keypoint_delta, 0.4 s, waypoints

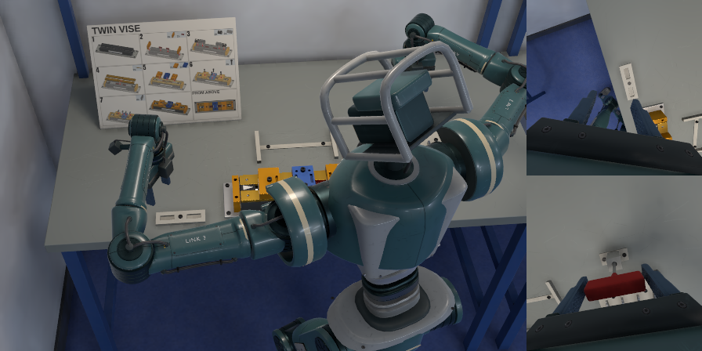R 407 1287 1457, 1 100 0, 100 -1 7, 93. L -260 1233 1034, 0 100 1, 42 -1 91, 61. Base. Camera 1409, 0 75 66, 100 1 0

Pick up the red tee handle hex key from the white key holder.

R499500500526500502478499498 L500500500501500499501500500 B500500500
